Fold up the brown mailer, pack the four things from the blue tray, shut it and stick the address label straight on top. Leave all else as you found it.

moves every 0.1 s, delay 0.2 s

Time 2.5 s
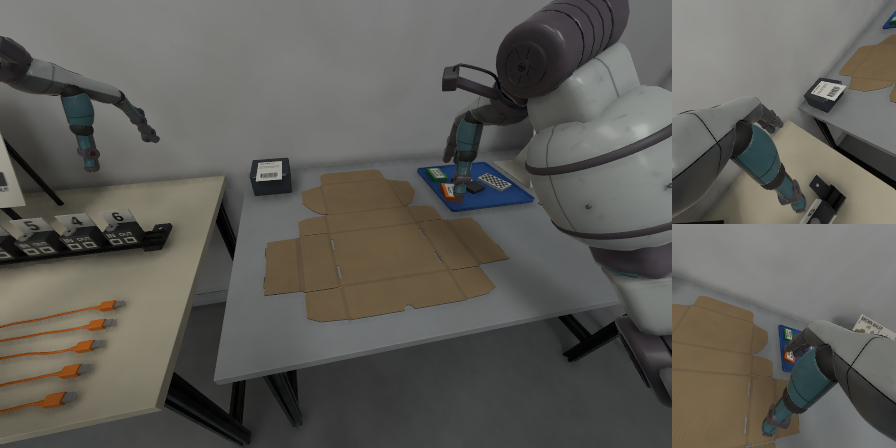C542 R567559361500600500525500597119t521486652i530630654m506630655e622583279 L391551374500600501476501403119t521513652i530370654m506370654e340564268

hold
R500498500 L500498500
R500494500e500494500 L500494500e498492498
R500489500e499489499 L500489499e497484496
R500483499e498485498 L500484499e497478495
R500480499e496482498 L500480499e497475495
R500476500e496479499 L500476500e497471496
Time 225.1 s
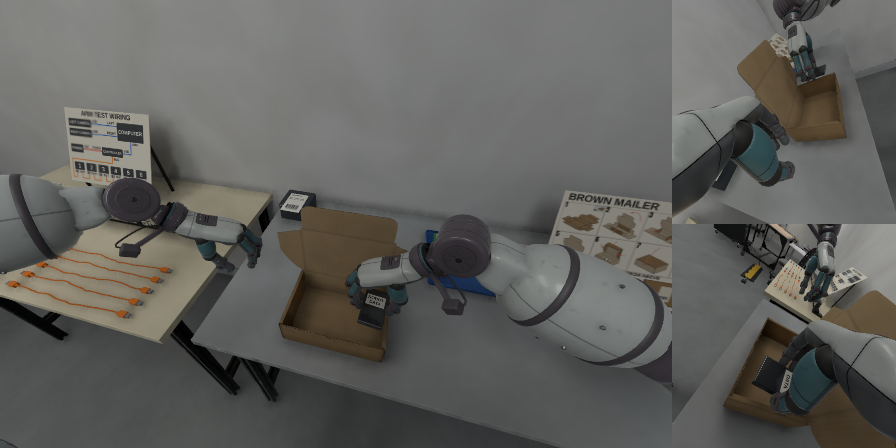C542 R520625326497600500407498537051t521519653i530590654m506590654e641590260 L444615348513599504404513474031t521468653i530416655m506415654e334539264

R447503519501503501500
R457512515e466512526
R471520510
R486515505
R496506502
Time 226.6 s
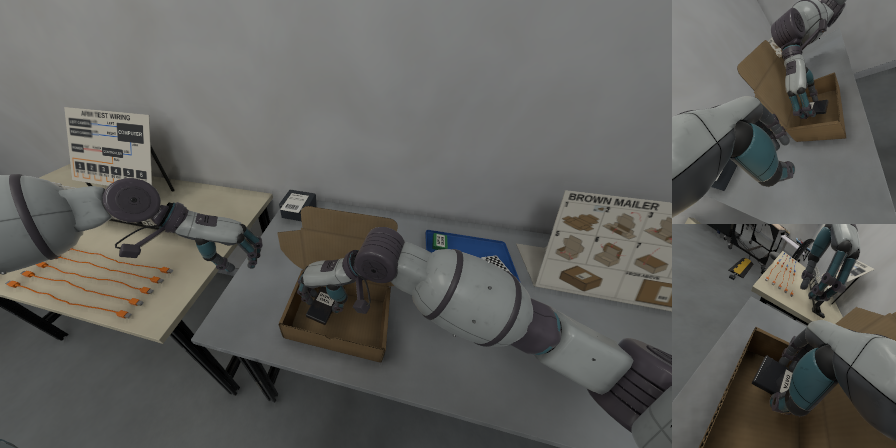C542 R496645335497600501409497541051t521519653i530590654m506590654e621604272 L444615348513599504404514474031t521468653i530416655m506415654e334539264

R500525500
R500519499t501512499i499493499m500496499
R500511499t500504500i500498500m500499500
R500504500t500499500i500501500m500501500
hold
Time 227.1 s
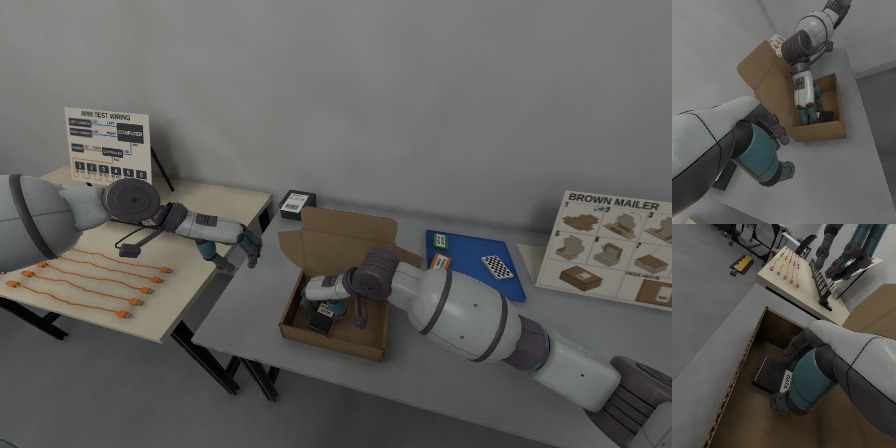C542 R496654335497600501409497541052t521518653i530591655m506591655e620609269 L444615348513599504404514474031t521468653i530416655m506415654e334539265

Rt500499500
Rt500498500i500501500m500501500
Rt500496500i500503500m500503500
Rt500492500i500509500m500509500
Rt500491500i500509500m500509500
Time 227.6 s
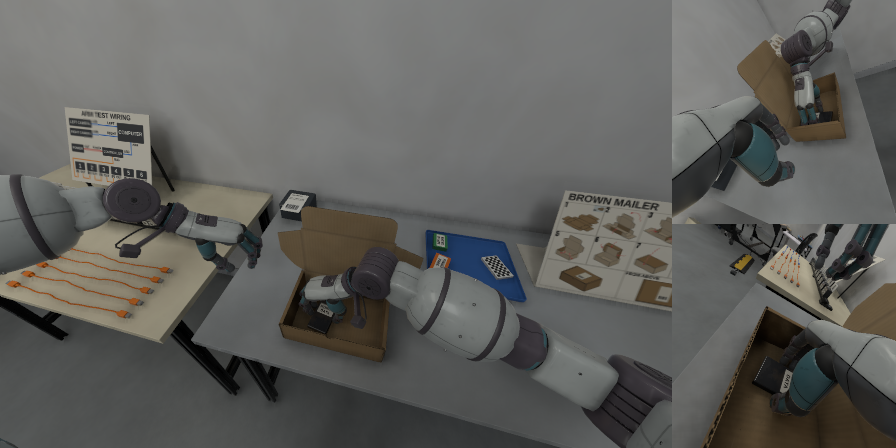C542 R496654335498600501409497541055t521517653i530593655m506593655e619608270 L444615348513599504404514474031t521468653i530416655m506415654e334539264

Ri500506500m500506500
Rt500491501
hold
Rt500492500
hold
Rt500493500
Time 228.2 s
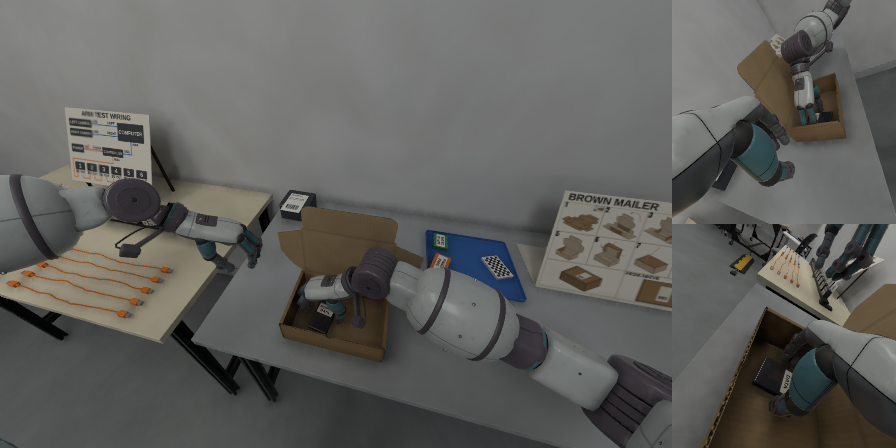C542 R495654335498600501409497541068t521513653i530601655m506602655e619608270 L444615348513599504404514474031t521468653i530416655m506415654e334539264

hold
hold
R502492499
R502478499e505489506
R501460501t500502500
R502449501t500506500
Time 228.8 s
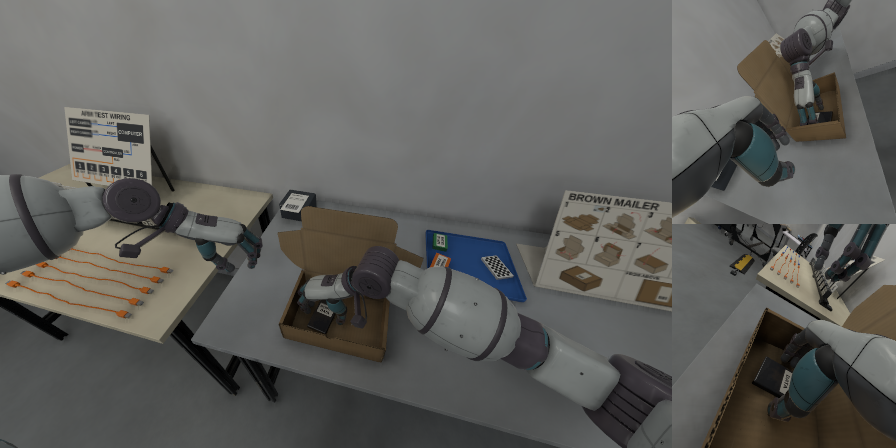C542 R496650335497600501409497541074t521507654i530601655m506602655e620606270 L444615348513599504404514474031t521468653i530416655m506415654e334539264

R509447499t500507500
R518451496499501500500t500505500
R532465490499508500500t500503500
R545479485499515500500t500498500i500503500m500503500
R553492482499519500500t500494500i500507500m500506500e540490459
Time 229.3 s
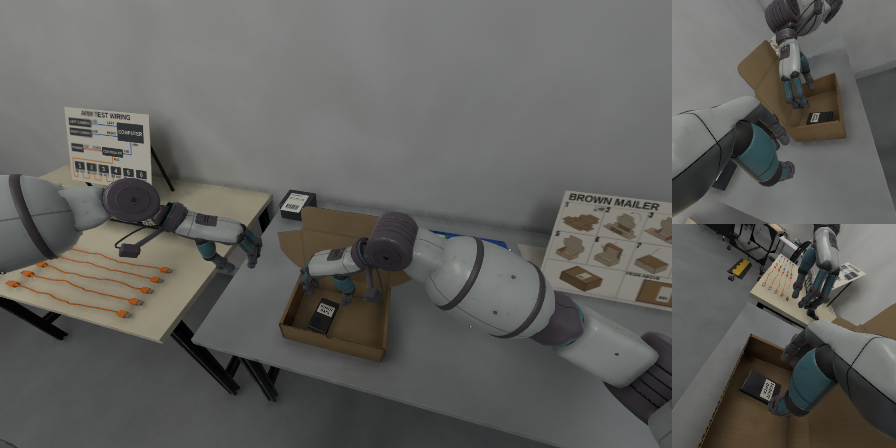C542 R506625332497600502412497548067t521514654i530601655m506602655e628596272 L444615348513599504404514474031t521468653i530416655m506415654e335539264

R554498482499520499500t500491500i500510500m500509500
R553502481499521499500t500489500i500510500m500511500
R552502482499521499500
R553502482499521499500m500504500
R553502482499521499500
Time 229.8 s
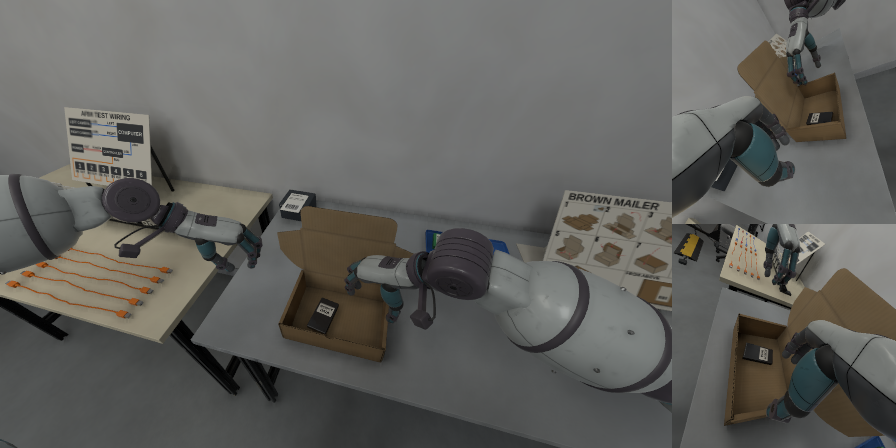C542 R531624323498600502433497574091t521502654i530614655m506614655e647592247 L444615348513599504404514474031t521468653i530416655m506415654e334539264

R554502485499521500500e527479449
R554502489499521500500e524476453
R555501498500521499500e520476459
R554502506499521499500
R552500517499521499500
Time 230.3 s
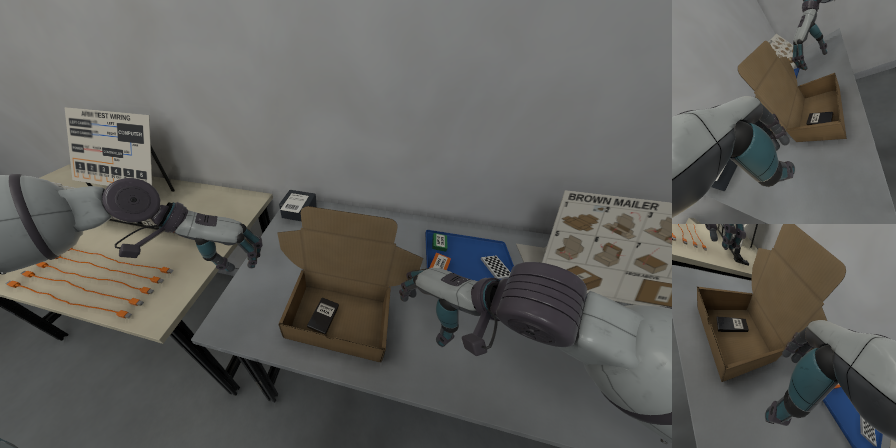C542 R559625317498600501466498594094t521500654i530614655m506615655e661581221 L444615348513599504404514474031t521468653i530416655m506415654e334539264

R549502525499521499500
R543502534500521499500
R537502541500521499500
R528503548500520499500e487516532
R520503553499521499500e483519543
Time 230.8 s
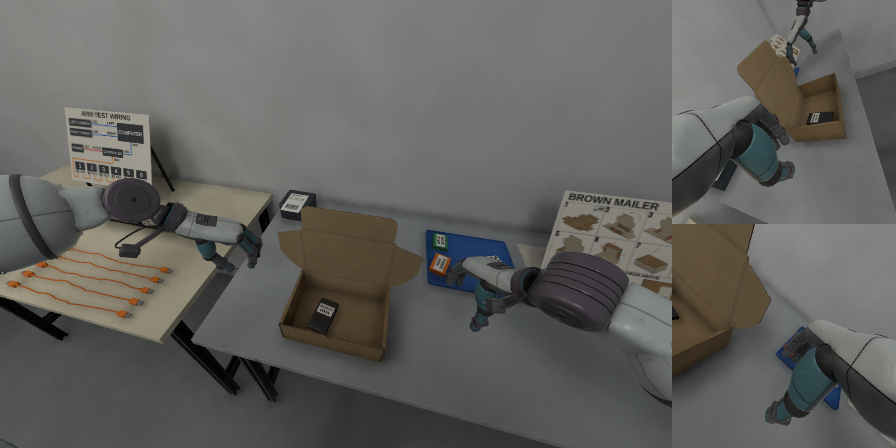C542 R584625330498600501504499600094t521500654i530614655m506615655e662579218 L444615348513599504404514474031t521468653i530416655m506415654e334539264

R511504556500521498500e477523550
R506505557500521498500e472524554
R504506557500521498500e469522554
R503509555500519499500e468518551
R502518544500513499500e474515536
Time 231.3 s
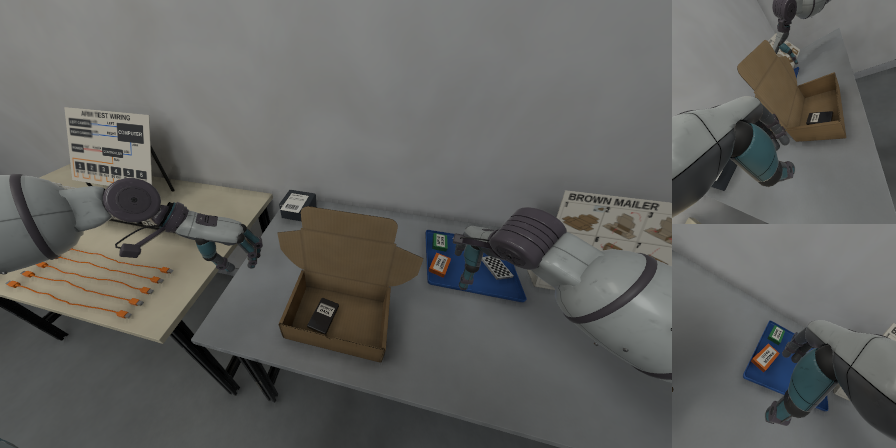C542 R592627358499600500541501591094t521500654i530614655m506615655e651590242 L444615348513599504404513474031t521468653i530416655m506415654e334539264

R501526529501507498500e481514521
R500519515
R499508505501500499500
hold
hold
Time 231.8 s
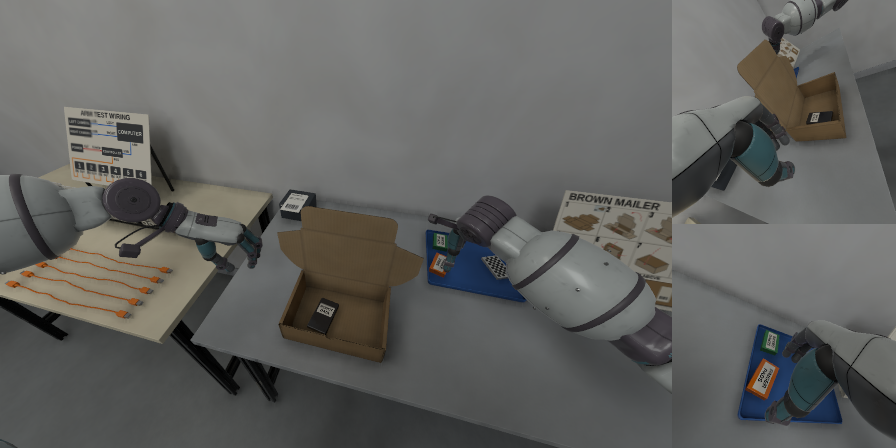C542 R593635372500600500553500585094t521500654i530614655m506615655e643595253 L444615348513599504404514474031t521468653i530416655m506415654e334539264

hold
hold
R499512508501501500500t500499500
R498525514502502499500t500503500i500498500m500499500
R498534515t500500499i499500500
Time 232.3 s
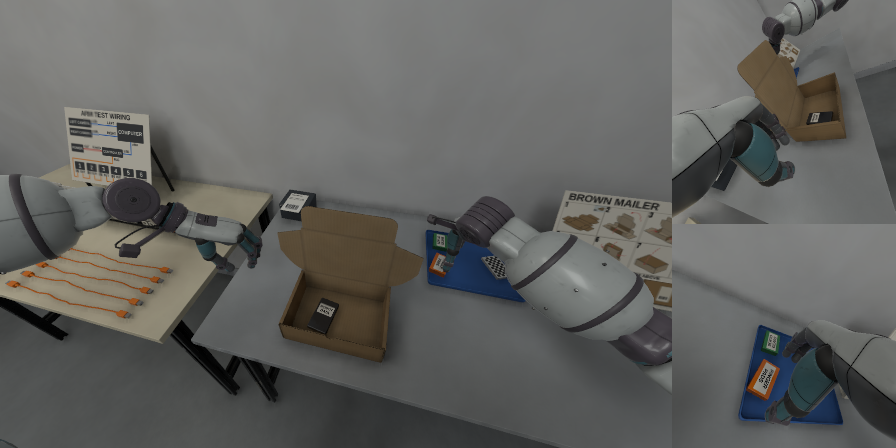C542 R593637373500600500553500585094t521500654i530614655m506615655e642596254 L444615348513599504404514474031t521468653i530416655m506415654e334539264

R499534512502501499500t500501500i500499500e490511503
R500532506i500501500
R500527501
R500516500
R499506500
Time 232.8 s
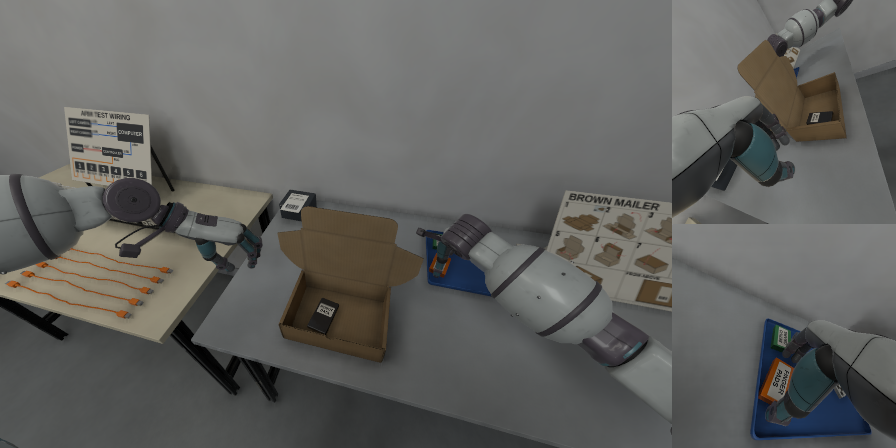C542 R593654378501600502555497584093t521501653i530614655m506614655e637602255 L444615348513599504404514474031t521468653i530416655m506415654e334539264

hold
Ri500499500m500499500
Rt501504500i500495500m500495500
Rt501507500i500492500m500492500
Rt501511500i500490500m500490500
R501503500t501512500i500490500m500490500
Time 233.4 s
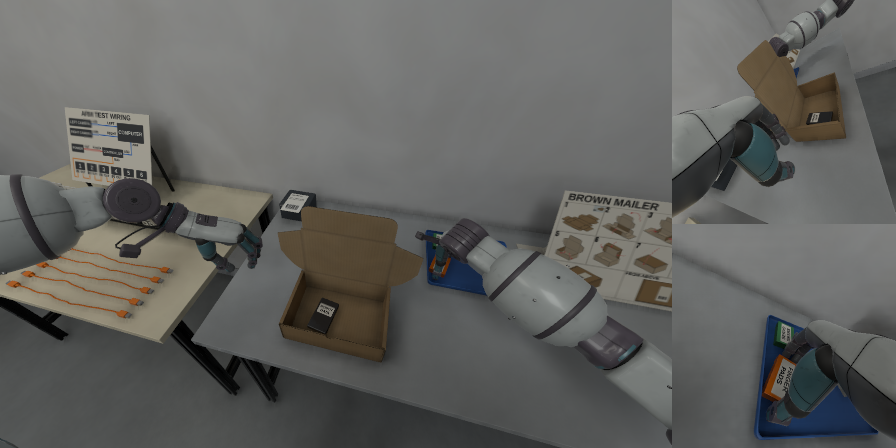C542 R592654378501600502555498584087t521502653i530609655m506610655e637602255 L444615348513599504404514474031t521468653i530416655m506415654e334539264

Rt501512500i500495500m500495500
Rt500502500i500501500m500500499
Rt500507501i500498500m500499500
Rt501512500i500493499m500496499
Rt501516500i500491499m500495499
hold
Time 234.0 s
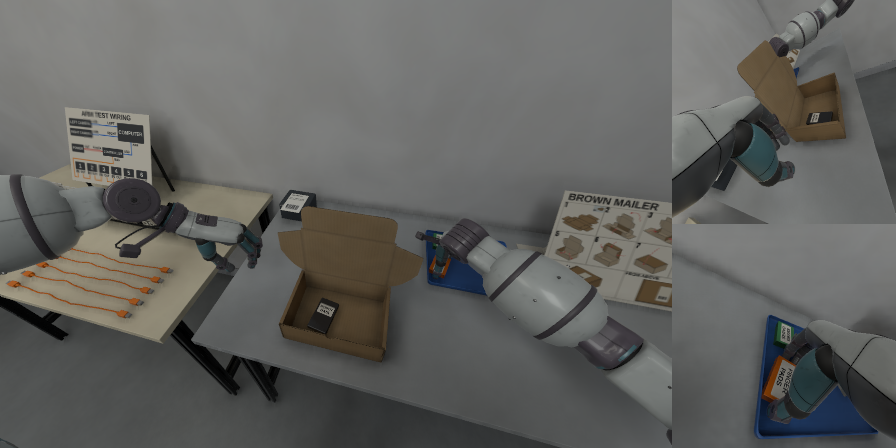C542 R592654378500600502555498584076t521506653i530602654m506603654e637602255 L444615348513599504404514474031t521468653i530416655m506415654e334539264

Rt501517500i500491500m500495500
hold
hold
R501499501
R501495501
R501490501
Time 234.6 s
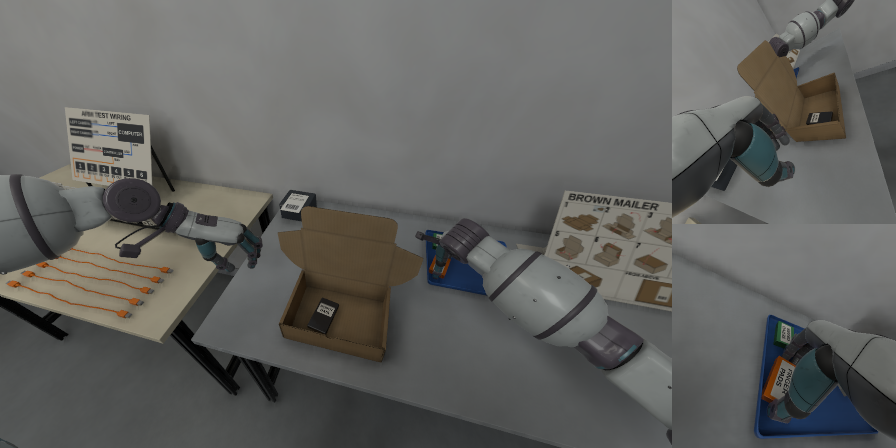C542 R592654378500600502555498584074t521507653i530601655m506602655e637602255 L444615348513599504404514474031t521468653i530416655m506415654e334539264

R500485500
R499478499
R500472499e505488505
R500461498e508484506
R500453492500499500500e511482503
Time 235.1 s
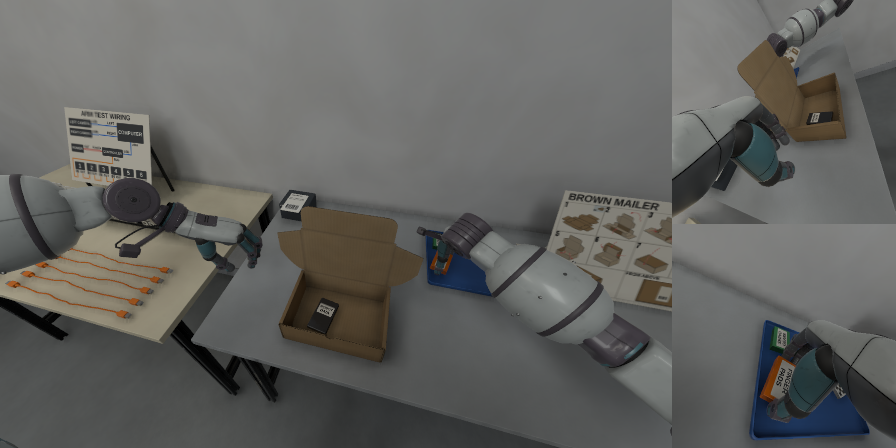C542 R593645378501600503555497584074t521507653i530601655m506602655e638599255 L444615348513599504404514474031t521468653i530416655m506415654e334539264

R498460475499492500500e520482486
R497472459499484500500t500517499m500495499e528482468
R497485447499478500500e533482454
R496492444500475500500e534480447
R496495444500475501500e532476445
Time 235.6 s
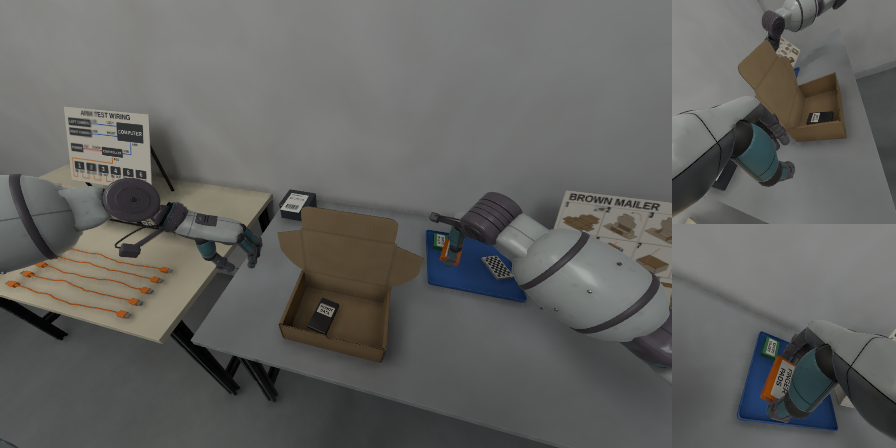C542 R591627363502600503537496593074t521507653i530602655m506602655e650590244 L444615348513599504404514474031t521468653i530416655m506415654e334539264

R494496444499475501500e528473446
R490497445499474501500e523472450
R483497447499474501500e519473457
R475498451499475501500e513478468
R467498456499475501500
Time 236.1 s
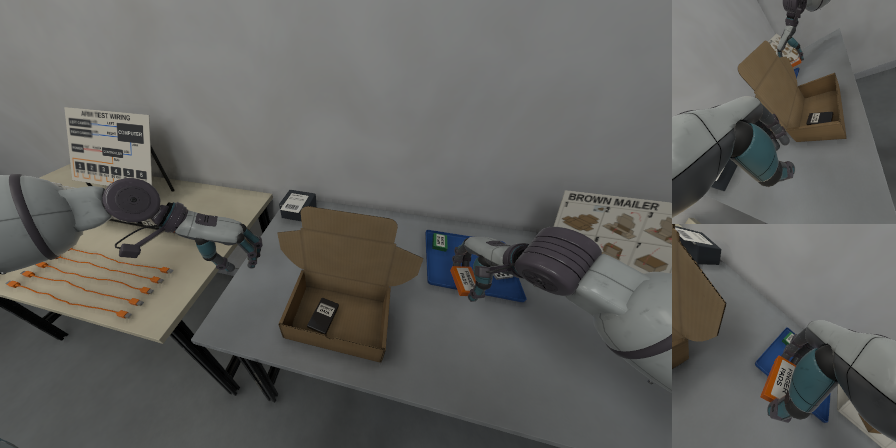C542 R587625337501600504496496600074t521507653i530602655m506602655e663577218 L444615348513599504404514474031t521468653i530416655m506415654e334539264

R459500464498474502500
R453501472498474501500
R449500483499475501500
R445500492499475501500
R445500502499474501500e483520546
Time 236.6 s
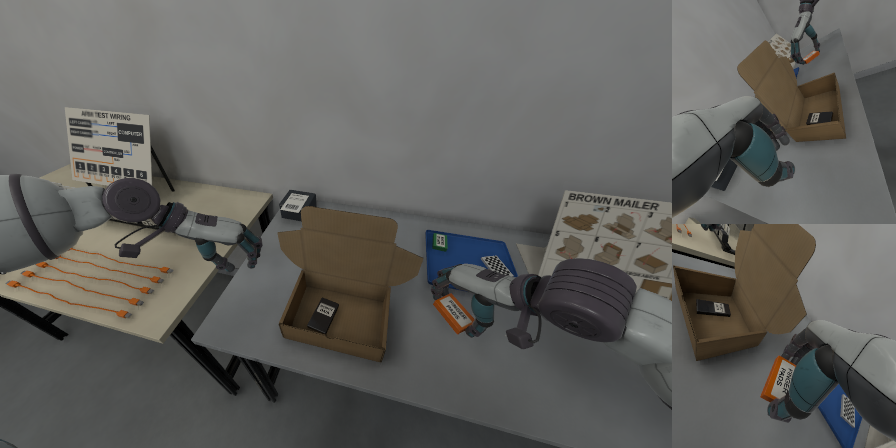C542 R564624317500600503449497586074t521507653i530602655m506602655e663576217 L444615348513599504404514474031t521468653i530416655m506415654e334539264

R445501510499474501500e478520554
R446500517499475501500e473519558
R447500520499476501500e469518560
R448500522500479501500e466515557
R450504520500484501500e465515551
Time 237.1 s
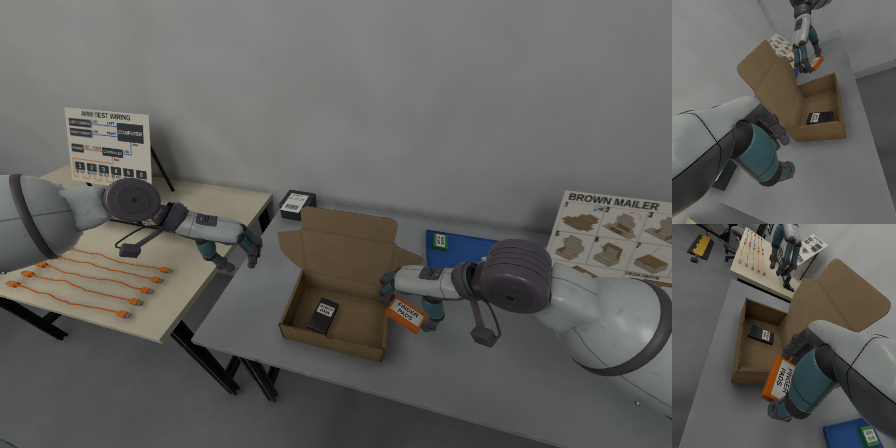C542 R538625322498600502418497558074t521507653i530602655m506602655e651586245 L444615348513599504404513474031t521468653i530416655m506415654e334539264

R460512516500491500500
R473520510
R487514505
hold
hold
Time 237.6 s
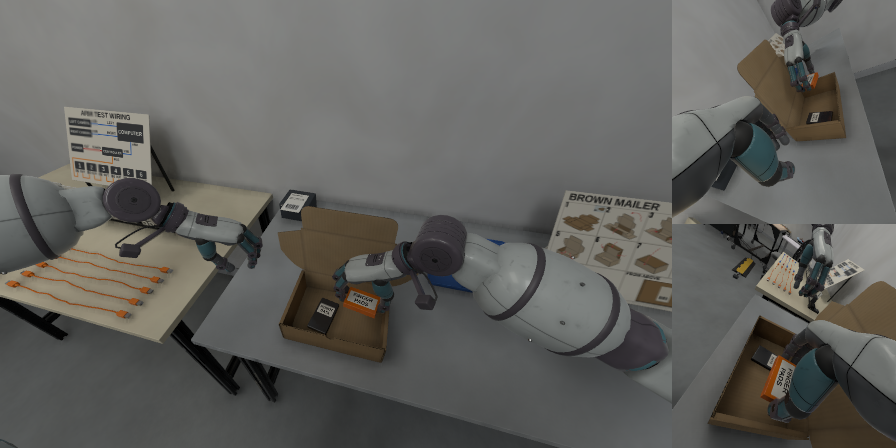C542 R518630330498600500409498540074t521508653i530602655m506602655e638593262 L444615348513599504404514474031t521468653i530416655m506415654e335539264

R501501499501500501500
R500501500
hold
hold
hold
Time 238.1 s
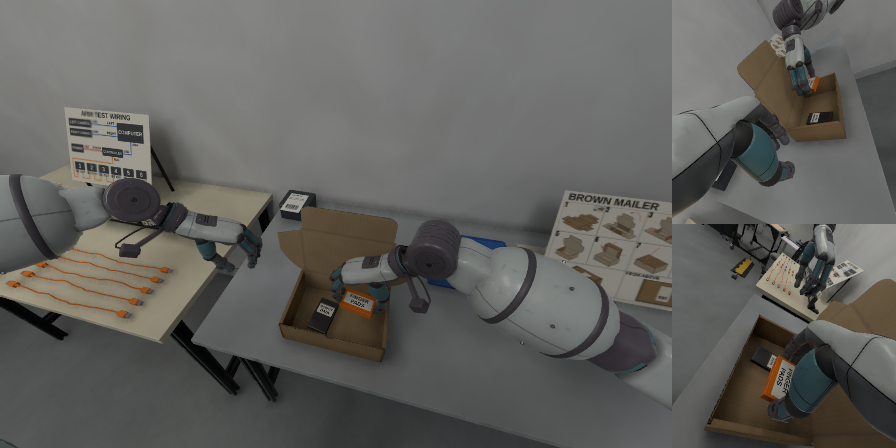C542 R518631330497600502409497541074t521508653i530602655m506602655e638594261 L444615348513599504404514474031t521468653i530416655m506415654e334539264

hold
R501499499
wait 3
R500514500
R500527500
R500534500
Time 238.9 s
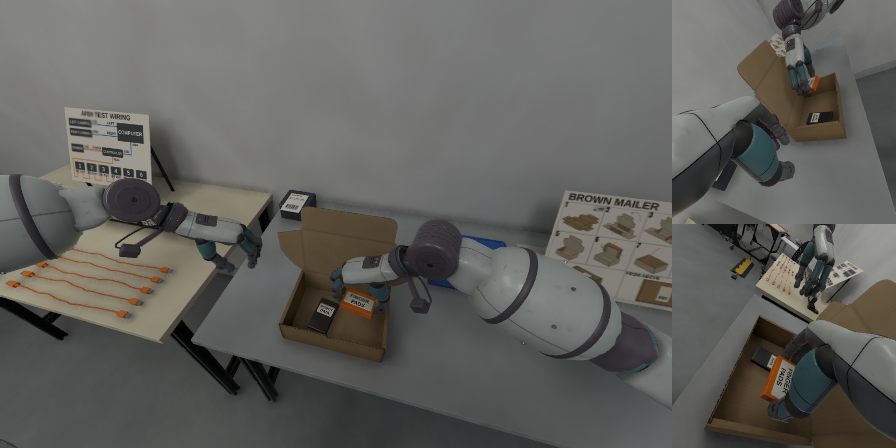C542 R518631330497600502409496541074t521508653i530602655m506602655e638594260 L444615348513599504404514474031t521468653i530416655m506415654e334539264

R500533501
R499532500
R499531500
R500525500
R501520500t501512500i499493499m500496499
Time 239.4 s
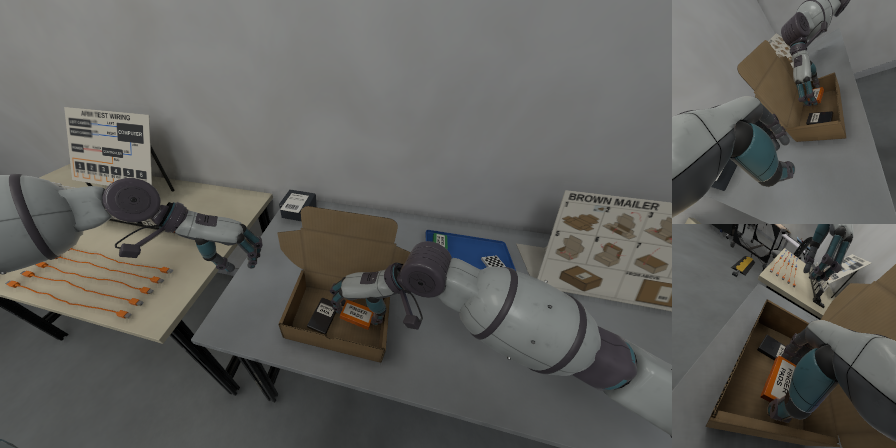C542 R518648330497600501409497540074t521508653i530602655m506602655e636602256 L444615348513599504404514474031t521468653i530416655m506415654e334539264

R500510500t500504500i500498500m500498500
Rt500499500i501500500m500501500
Ri500501500
R501503500t500499500m500501500
Ri500501500m500501500
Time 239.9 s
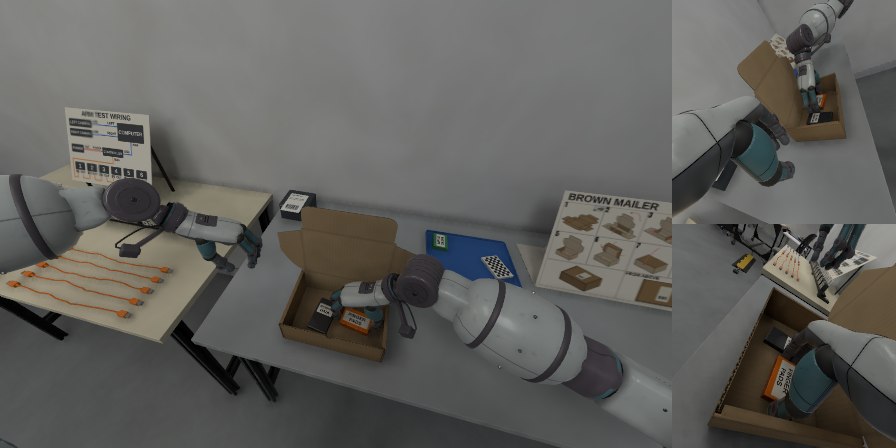C542 R518654330498600501409497540077t520506653i530603655m506604655e635603255 L444615348513599504404514474031t521468653i530416655m506415654e334539264

Rt500497500i500503500m500503500
Rt501493500i500509500m500509500
Rt501491500i500510500m500511499
Rt501491500i500506500m500508500
Rt501493500i500501500m500502500
